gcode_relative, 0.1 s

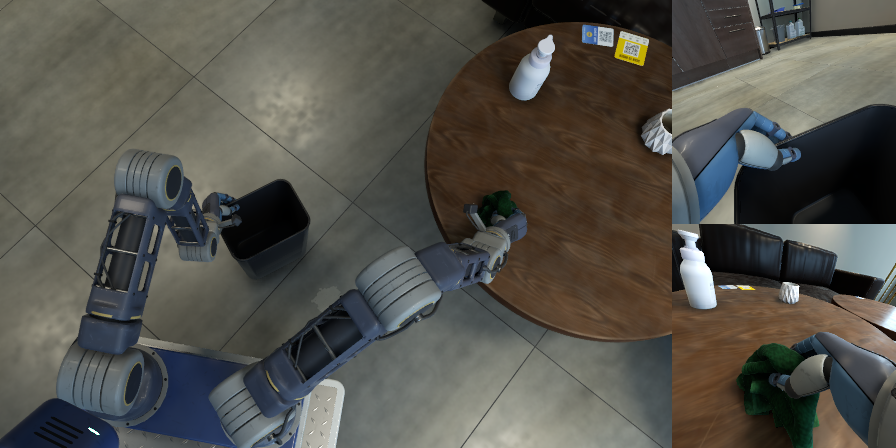R 695 -565 494, 61 15 -78, 34 -94 8, 9, tips 11 32 103, 16 51 105, 3 56 107, -11 48 103. L 691 65 253, 40 -47 -79, -76 -65 0, 0, tips 13 -32 105, 18 -43 105, 4 -43 106, -10 -43 103. Camera 170 -270 1779, 32 4 -95, 17 -98 2

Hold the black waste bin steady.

T1 G91 G1 X2.3 Y-1.4 Z-6.1 A0.1 B-0.4 C-0.7 S0.0
